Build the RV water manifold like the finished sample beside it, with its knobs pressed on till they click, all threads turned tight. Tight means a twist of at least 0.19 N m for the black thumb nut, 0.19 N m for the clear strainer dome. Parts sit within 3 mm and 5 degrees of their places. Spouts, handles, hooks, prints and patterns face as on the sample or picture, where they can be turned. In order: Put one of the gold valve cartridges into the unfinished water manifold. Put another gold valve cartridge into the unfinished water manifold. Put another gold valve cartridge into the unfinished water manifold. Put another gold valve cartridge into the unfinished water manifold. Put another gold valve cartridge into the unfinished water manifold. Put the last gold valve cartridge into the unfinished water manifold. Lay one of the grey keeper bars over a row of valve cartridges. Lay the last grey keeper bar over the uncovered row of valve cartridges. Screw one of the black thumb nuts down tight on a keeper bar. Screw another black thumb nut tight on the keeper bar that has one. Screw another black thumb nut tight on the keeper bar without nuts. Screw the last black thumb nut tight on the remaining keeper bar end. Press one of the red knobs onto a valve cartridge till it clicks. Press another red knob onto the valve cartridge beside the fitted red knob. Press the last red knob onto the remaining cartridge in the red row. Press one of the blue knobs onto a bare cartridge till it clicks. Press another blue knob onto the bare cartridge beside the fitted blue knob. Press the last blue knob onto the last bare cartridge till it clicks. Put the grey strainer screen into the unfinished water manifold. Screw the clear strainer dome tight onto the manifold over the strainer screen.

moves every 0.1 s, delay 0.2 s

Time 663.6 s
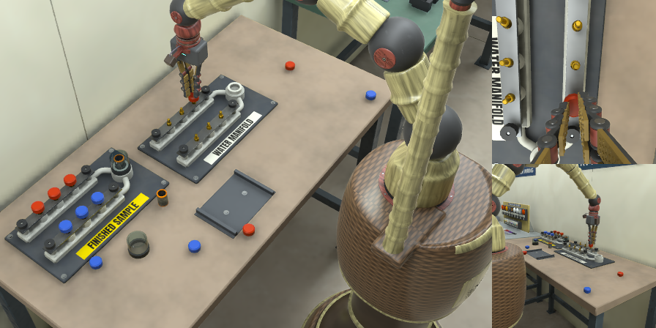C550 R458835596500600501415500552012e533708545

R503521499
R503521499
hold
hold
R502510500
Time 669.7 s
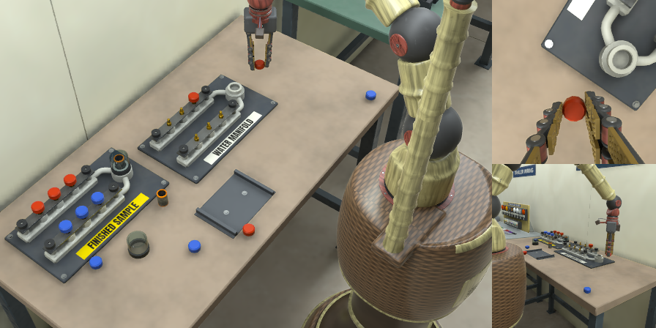C550 R505835628500600501400500498030e557702560

R459489466500494501500
R459490466500493501500
R459490466500493501500
R459491467499493501500
R460493467499493500500
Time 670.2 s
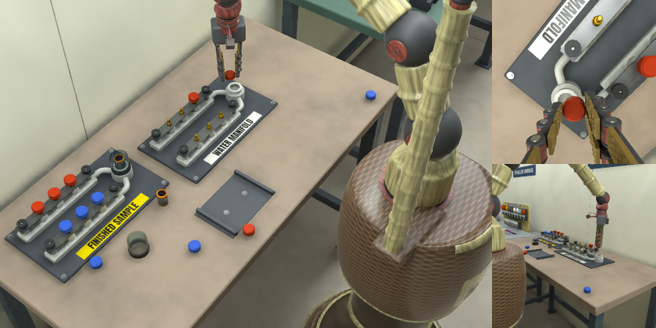C550 R482830610500600501401500485030e548701550

R460495466499493500500
R460496467500493501500
R462498468500494501500
R468502473500495501500
R475505479499496501500
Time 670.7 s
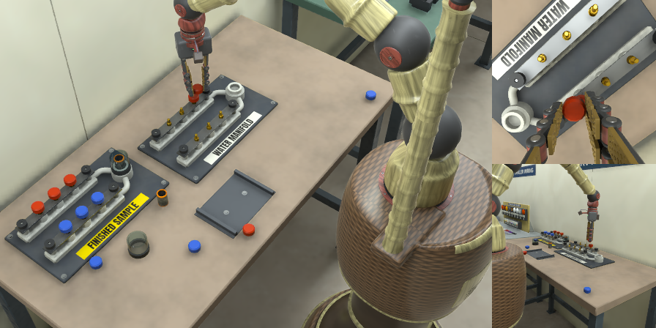C550 R460828592500600501404501473030e537703542

R486508488499497501500
R495509495
R501506499
hold
hold
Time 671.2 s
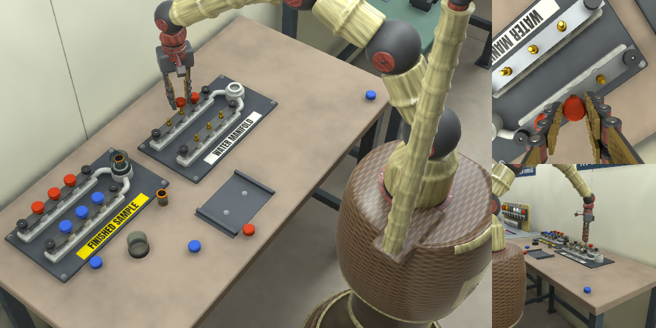C550 R450832584500600500405500468030e530708539

hold
hold
R501498500
R502498501
hold
R502498501
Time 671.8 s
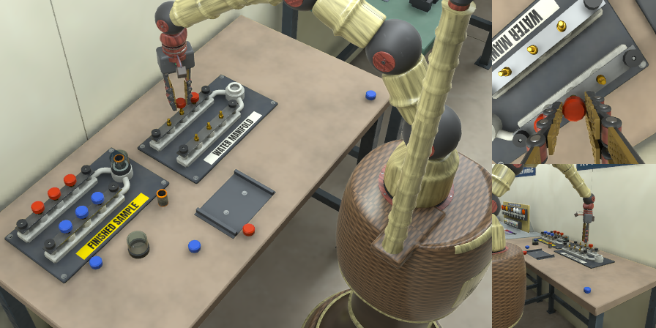C550 R450833584500600500405500468030e530708539

hold
hold
R502501500
R502505500
R502508500
R501507500
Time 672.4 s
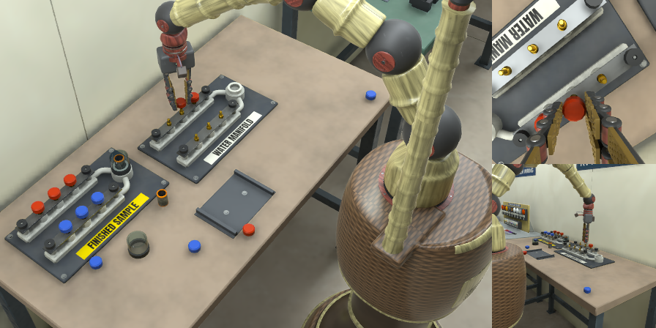C550 R450833585500600500405500468030e530708540

R502507499
R502506499
hold
R502500500
hold
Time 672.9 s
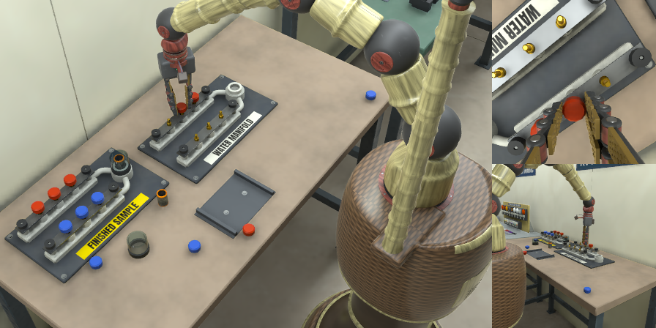C550 R450838585500600500405500468030e528710540

hold
R502500500500500500510
hold
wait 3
R501498500
hold
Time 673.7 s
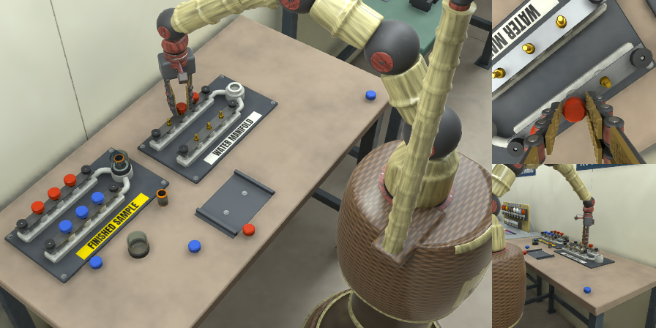C550 R450838585500600500405500468036e528711540

hold
R502495500
R501491500
R501487500
R502487500
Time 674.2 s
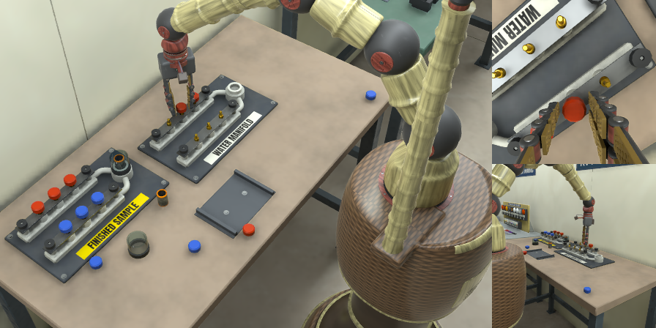C550 R450837585500600500405500468040e528710540

R502490500
hold
hold
hold
R501498500500500500472
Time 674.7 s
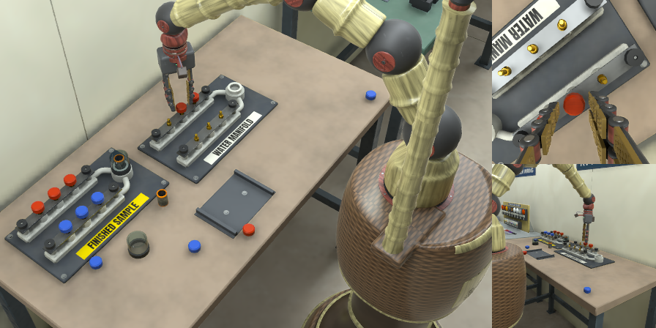C550 R450833585500600500405500468040e529708540

hold
R502498499
hold
hold
hold
hold
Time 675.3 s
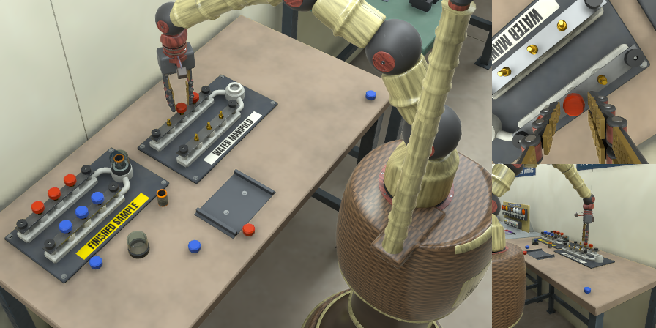C550 R450833585500600500405500468035e529708540

hold
hold
hold
R502500500
R501503500
R501504500
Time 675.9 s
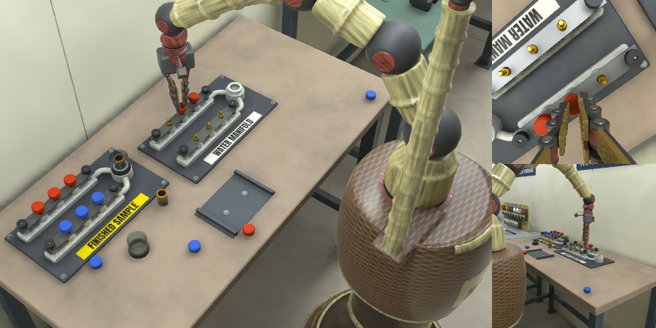C550 R450833585500600500405500468012e529708540

hold
R502500500
hold
hold
R502506500
R503511500
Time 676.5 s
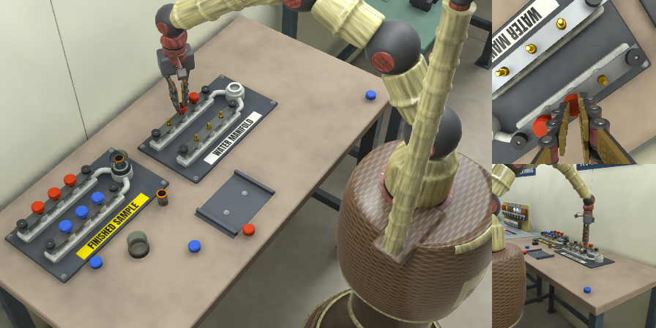C550 R450835585500600500405500468012e529709540

R503516499
R503520499
R503521499
hold
hold
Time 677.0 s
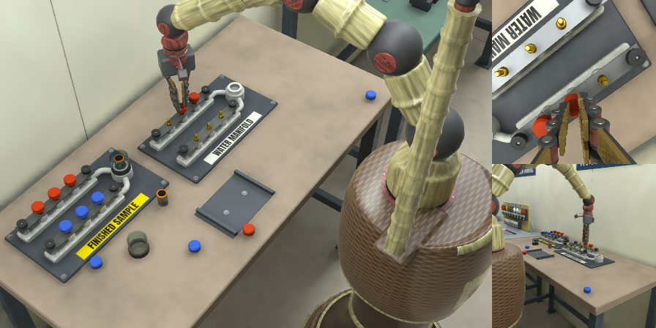C550 R450835585499600501405499468012e528710540

R503509500
R502499500
R502492499
R504486497500499501533
R510481487501497501500
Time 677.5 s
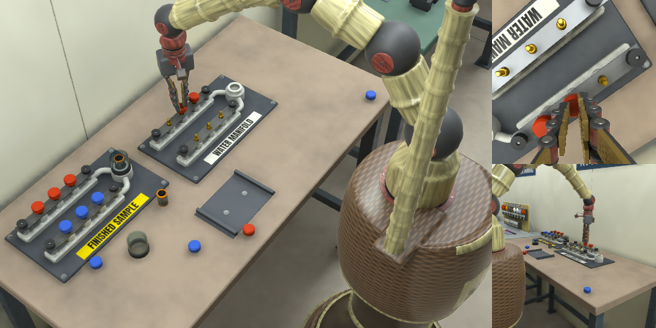C550 R450835585501600500405501468012e528710540

R516482476501494501500
R520487465500491501500
R523493459499489500500
R524497456500489500500
R525500454500488499500
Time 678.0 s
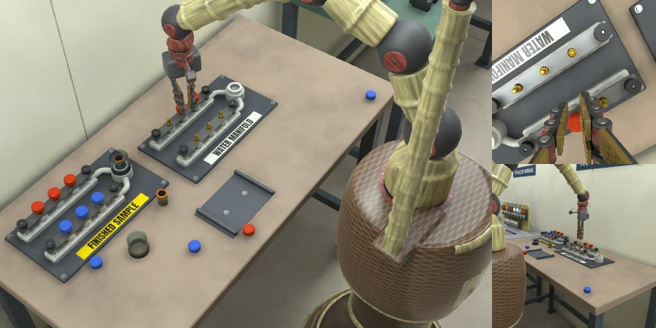C550 R456828573499600501409499458019e534701534

R526501453499488499500
R526501453499488499500
R526502453499488500500
R525503453499487500500
R526504454499487500500
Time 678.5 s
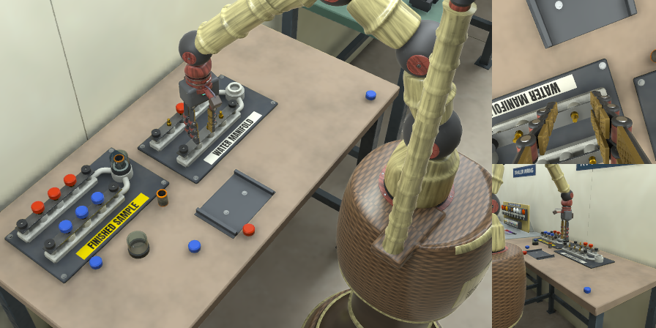C550 R468829549500600501420500440045e543692521

R525504454499488500500
R525505454499488499500
R525505454500488499500
R526506454500488500500
R526507453499488500500
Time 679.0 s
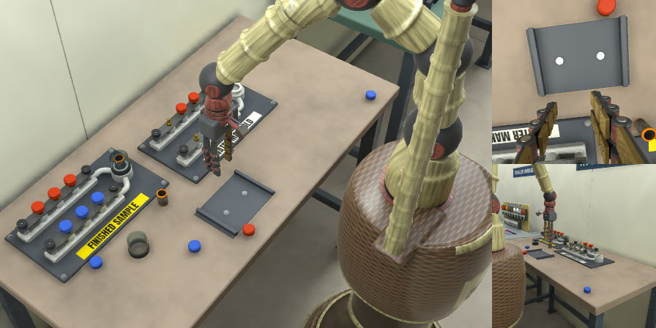C550 R481832524500600501436500423045e552686510

R525507454499488500500
R524508456499488499500
R522508460499490500500
R518507466499492500500
R513506476499494500500
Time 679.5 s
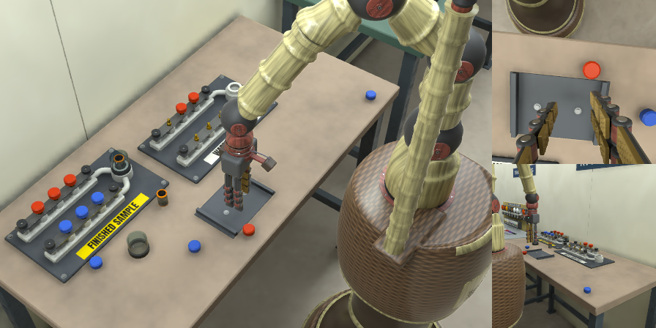C550 R493837499500600501455501411045e558684499

R509505485499496499500
R504503494499498500500
R502500499499499500500
hold
R501498500
